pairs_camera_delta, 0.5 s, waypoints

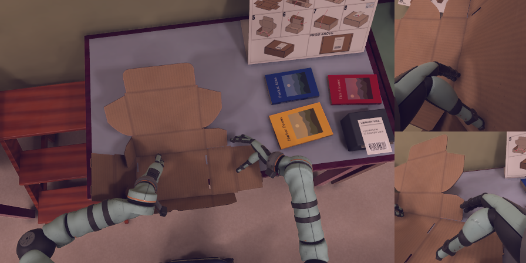R 123 74 1056, -81 30 51, -13 -93 34, 81, tips 13 -10 103, 18 89 104, 4 89 105. L -145 134 1089, -26 14 96, -41 88 -24, 81, tips 13 11 103, 18 -88 104, 3 -89 105. Base. Camera 1084, -3 -31 -95

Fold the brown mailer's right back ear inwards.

R: position x=-33 y=-27 z=+31 rotation rx=-0.3 ry=-0.1 rz=+0.7 index index_x=+0 index_y=-1 index_z=+0 middle middle_x=+1 middle_y=+0 middle_z=+0 | L: position x=-1 y=+4 z=+9 rotation rx=-0.3 ry=+0.2 rz=-0.4 grip=-8 thumb thumb_x=+11 thumb_y=-17 thumb_z=+3 index index_x=+2 index_y=+14 index_z=+3 middle middle_x=-1 middle_y=-1 middle_z=-1 | base forward=-1 left=+0 turn_left=+0.0
